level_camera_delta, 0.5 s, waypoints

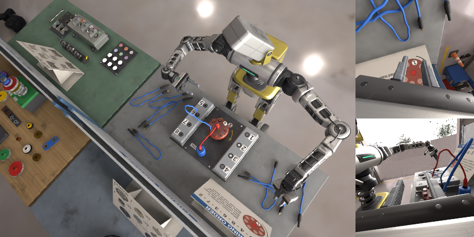R -107 1252 655, 79 -5 -61, -61 0 -79, 51. L 294 1366 51, -18 89 -43, 44 -31 -84, 30. Base. Camera 1539, -15 92 35, 99 16 0

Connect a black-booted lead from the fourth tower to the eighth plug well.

R500500500 L545624461522446530500 B500500500
